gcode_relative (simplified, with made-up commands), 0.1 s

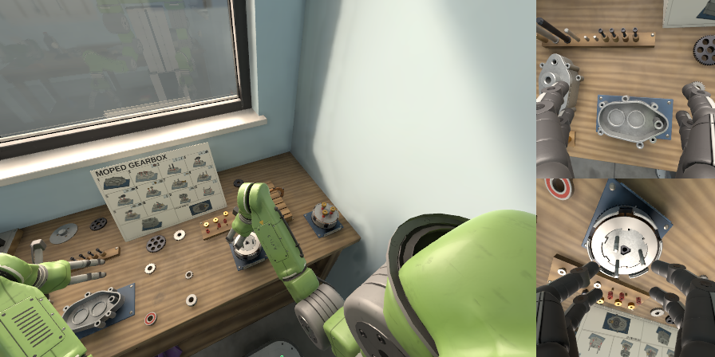R 478 -99 110, 21 15 -97, -55 84 1, 60, tips 18 -38 147, 18 38 146, -18 38 147, -18 -38 147. L 512 393 165, 40 15 -91, 3 -99 -15, 126, tips 18 74 147, 18 -74 147, -18 -74 147, -18 74 147. Base. Camera 106 -32 770, 64 -28 -72, -41 -91 0

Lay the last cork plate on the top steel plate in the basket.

T1 G91 G1 X0.8 Y-2.3 Z0.7 A-0.9 B0.7 C-6.7 S59.6
